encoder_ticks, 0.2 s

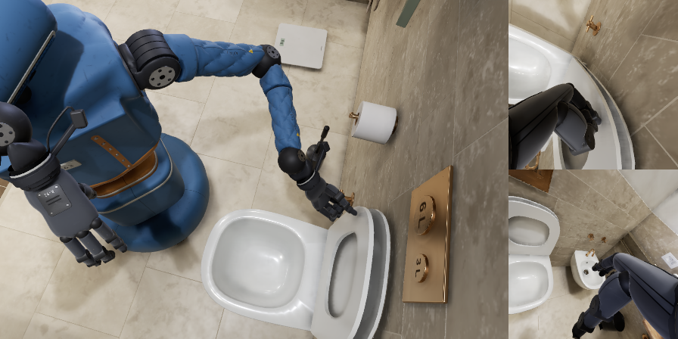R joints 136 9 -74 114 -91 107 -76, 431 28 590, 0 0 -100, 100 0 0, 96, tips 17 -13 122, 29 106 123, 6 107 125, -18 107 121. L joints 15 63 -12 109 12 -49 -119, 624 530 300, 94 33 7, -7 -3 100, 0, tips 23 -43 81, 23 -47 124, 6 -44 75, -13 -40 67. Torso joints 148. Camera 681 200 1168, -32 18 -93, 50 86 -1
3596,2151,1211,3346,1013,3265,1180,96,17,-13,122,29,106,123,6,107,125,-18,107,121,2222,2763,1916,3288,2190,1488,696,0,23,-43,81,23,-47,124,6,-44,75,-13,-40,67,148

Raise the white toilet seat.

3596,2151,1211,3345,1013,3265,1179,96,17,-13,122,29,106,124,6,107,125,-18,107,121,2238,2764,1907,3269,2200,1499,685,0,23,-44,81,23,-48,124,6,-44,75,-13,-40,67,148
